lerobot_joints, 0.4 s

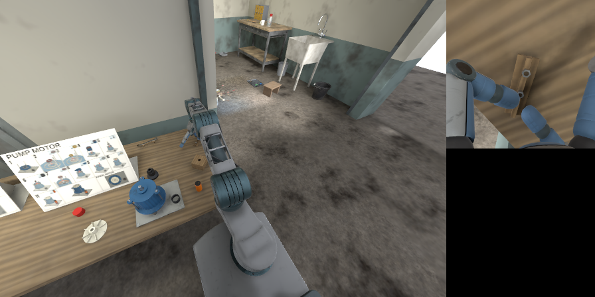R joints -5 7 64 49 0 68 -17, 754 1 22, 0 0 -100, 96 27 -1, 11, tips 0 -15 127, 124 0 138, 0 15 127, -124 0 138. Torso joints 583. Base. Camera 13 132 733, 62 -27 -74, -39 -92 0
{"j1.pos": -5.2, "j2.pos": 6.7, "j3.pos": 63.7, "j4.pos": 48.6, "j5.pos": 0.2, "j6.pos": 68.0, "j7.pos": -17.4, "grip.pos": 7, "thumb_x.pos": 0.0, "thumb_y.pos": -15.1, "thumb_z.pos": 127.3, "index_x.pos": 124.3, "index_y.pos": 0.0, "index_z.pos": 137.8, "middle_x.pos": 0.0, "middle_y.pos": 14.9, "middle_z.pos": 127.1, "ring_x.pos": -124.1, "ring_y.pos": 0.0, "ring_z.pos": 138.0, "t1.pos": 582.7, "forward.pos": 0.0, "left.pos": 0.0, "turn_left.pos": 0.0}

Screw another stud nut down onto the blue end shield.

{"j1.pos": -5.2, "j2.pos": 6.6, "j3.pos": 65.6, "j4.pos": 48.9, "j5.pos": 0.2, "j6.pos": 65.7, "j7.pos": -17.4, "grip.pos": 7, "thumb_x.pos": 0.0, "thumb_y.pos": -14.5, "thumb_z.pos": 126.8, "index_x.pos": 124.2, "index_y.pos": 0.0, "index_z.pos": 137.9, "middle_x.pos": 0.0, "middle_y.pos": 15.2, "middle_z.pos": 127.3, "ring_x.pos": -124.2, "ring_y.pos": 0.0, "ring_z.pos": 138.3, "t1.pos": 582.7, "forward.pos": 0.0, "left.pos": 0.0, "turn_left.pos": 0.0}
